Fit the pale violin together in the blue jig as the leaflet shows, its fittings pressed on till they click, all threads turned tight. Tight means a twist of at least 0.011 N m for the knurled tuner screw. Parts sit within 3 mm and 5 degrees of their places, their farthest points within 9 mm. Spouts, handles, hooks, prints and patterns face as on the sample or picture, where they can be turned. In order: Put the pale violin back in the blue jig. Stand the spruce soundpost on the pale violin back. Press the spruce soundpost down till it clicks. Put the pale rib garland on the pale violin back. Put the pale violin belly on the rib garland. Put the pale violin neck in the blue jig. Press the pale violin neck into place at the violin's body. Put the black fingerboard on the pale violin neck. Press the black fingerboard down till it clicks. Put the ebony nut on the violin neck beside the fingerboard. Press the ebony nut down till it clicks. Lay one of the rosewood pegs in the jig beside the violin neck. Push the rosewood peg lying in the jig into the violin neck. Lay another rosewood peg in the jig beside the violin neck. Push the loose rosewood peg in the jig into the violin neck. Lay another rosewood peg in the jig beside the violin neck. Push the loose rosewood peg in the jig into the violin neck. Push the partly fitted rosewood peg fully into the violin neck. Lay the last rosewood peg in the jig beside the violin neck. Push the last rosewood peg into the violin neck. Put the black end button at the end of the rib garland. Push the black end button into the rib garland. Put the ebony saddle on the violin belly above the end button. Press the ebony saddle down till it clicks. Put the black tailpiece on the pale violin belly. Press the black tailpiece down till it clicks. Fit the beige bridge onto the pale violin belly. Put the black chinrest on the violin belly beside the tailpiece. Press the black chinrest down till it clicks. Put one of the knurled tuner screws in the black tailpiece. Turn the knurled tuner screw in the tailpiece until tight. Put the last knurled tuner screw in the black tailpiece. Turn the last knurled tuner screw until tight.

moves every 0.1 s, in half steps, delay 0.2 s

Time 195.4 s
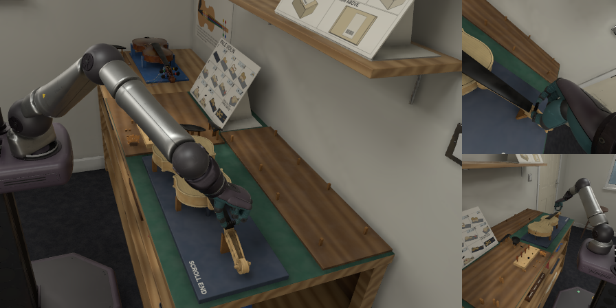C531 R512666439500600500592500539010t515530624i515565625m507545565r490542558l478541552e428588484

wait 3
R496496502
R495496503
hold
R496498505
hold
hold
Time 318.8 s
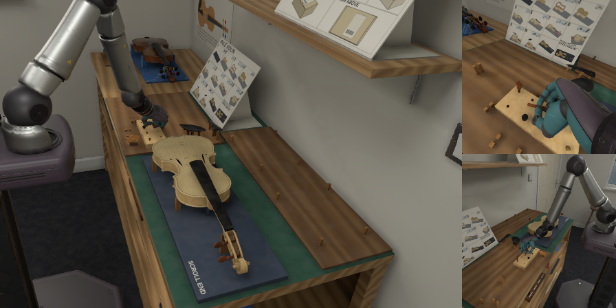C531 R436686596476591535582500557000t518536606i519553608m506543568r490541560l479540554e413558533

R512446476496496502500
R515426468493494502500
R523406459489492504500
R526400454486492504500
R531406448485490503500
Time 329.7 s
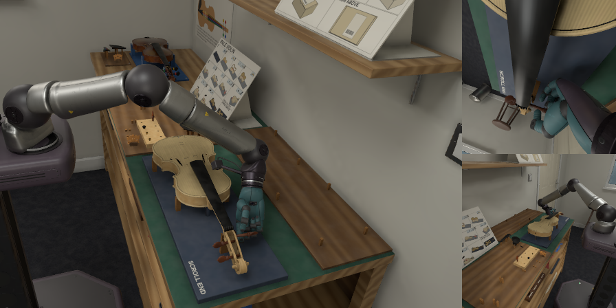C531 R520677440496512401499599512014t517527607i517568608m506544574r490540566l479539559e457592468

R494434526t499470515i500530512
R494420513507504495500t500475508i501518503
R496422505514512488500e474452479
R500436497524518483500
R501458496529524480500
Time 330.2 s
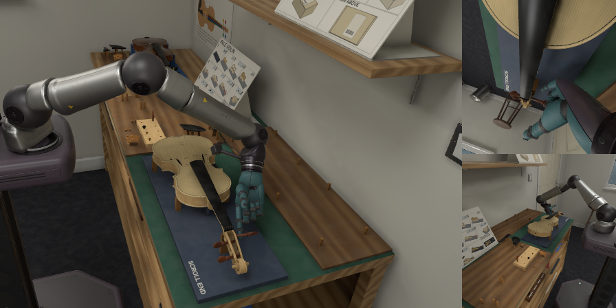C531 R520666445495514401502599514070t515489624i515605624m506544574r490540566l479539559e454584469

R502474491533526478500
R502486491536526475500
R502490491536526475500
R499492492536528475500
R500492490536528475500
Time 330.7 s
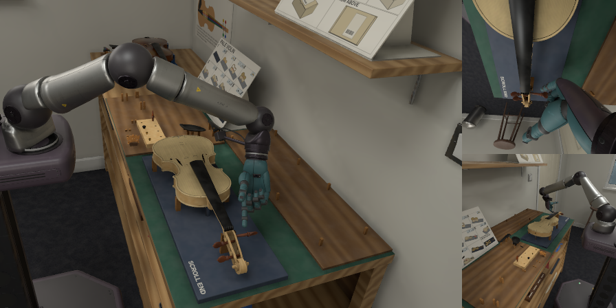C531 R520661444484535408518593532071t515488623i515604624m506544574r490540566l479539559e450580463

R500492490536528475500
R500492490536526475500
R500492490536526475500
R499492489537528473500
R498494490537528473500e460490442
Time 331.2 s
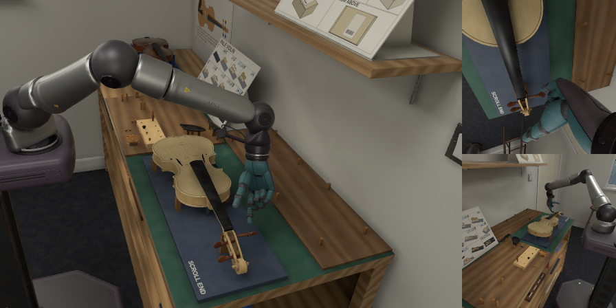C531 R520661443476562425543576549071t515488623i515604624m506544574r490540566l479539559e442575452

R496496489536528475500e458494441
R496498489536526475500
R496500489536526475500
R496500489536526475500
R498502490536528475500
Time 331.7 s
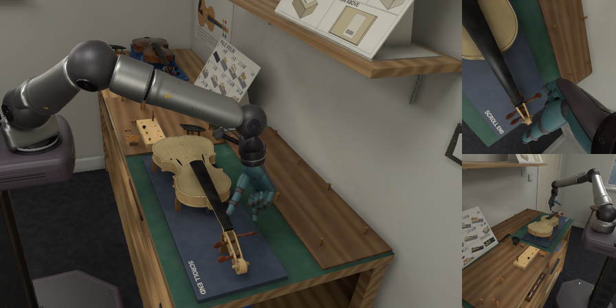C531 R520662441476582448564553555071t515488623i515604624m506544574r490540566l479539559e434574440

R496504489536528475500
R496506489536528475500
R495508491536528475500
R495508491537528473500
R495510491535526472500
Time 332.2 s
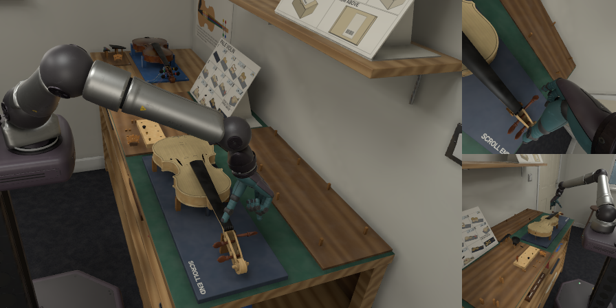C531 R520663440484595474582528551071t515488623i515604624m506544574r490540566l479539559e425574430

R493510489533526475500
R493508492530524478500
R495506493524518483500
hold
hold
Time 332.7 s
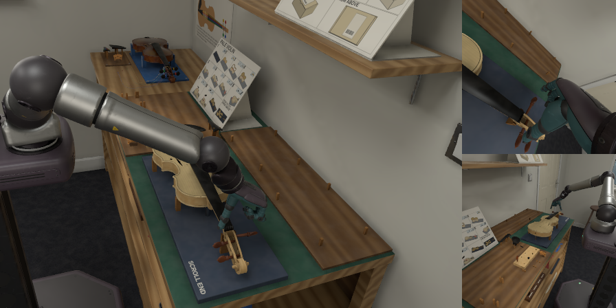C531 R520666439498600497592503539071t515488623i515604624m506544574r490540566l479539559e416578421

R497498500503502497500
hold
hold
hold
hold
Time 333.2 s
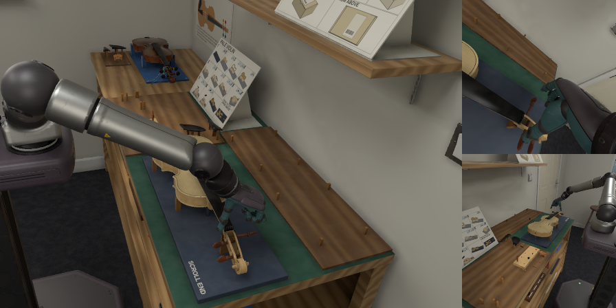C531 R520666439500600500593500537071t515488623i515604624m506544574r490540566l479539559e414579419

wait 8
R497506503499502502500
R497514503
R497522503499504504500
R499526502499506504500
R499528502499506504500
R497528503497506503500
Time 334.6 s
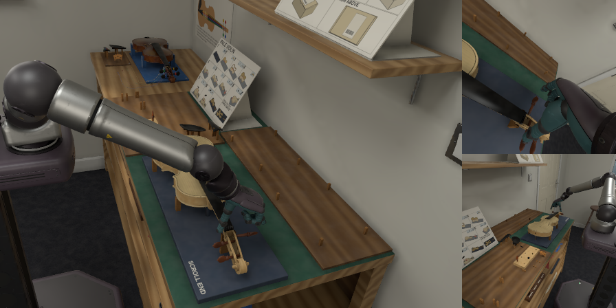C531 R520669439498600500594502535071t515488623i515604624m506544574r490540566l479539559e416579420

R496526502497506503500
R497524503497506503500
hold
R499508502
hold
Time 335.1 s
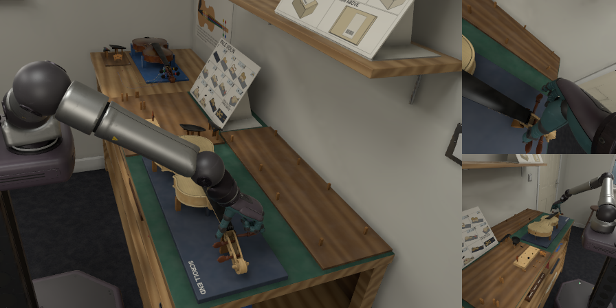C531 R520674439496600499595504531071t515488623i515604624m506544574r490540566l479539559e419579422

Ri500499500
Rt500506502i500493502m500500499
Rt500504501i500498500m499500500
Rt500511503i500492502m500500499
Rt500502500i500504499m500500501
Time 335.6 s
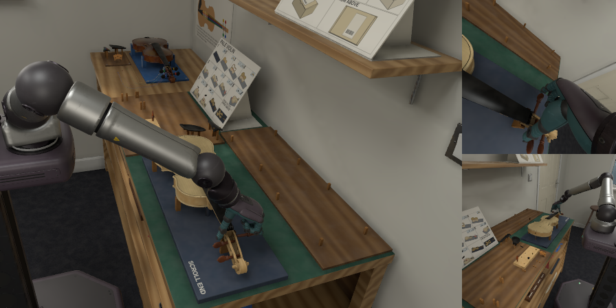C531 R520675439496600498595505531064t516492624i515597626m506544574r490540566l479539559e419579422

Rt500510502i500494501m500500499r500500499
Rt500526502i501475502m500500497r500500497l500501498
Rt501545498i502456498l501500497
Rt502546496i503453496m500500497r500500497l501501497
Rt503538496i503461496m500500497r500500497l501501498
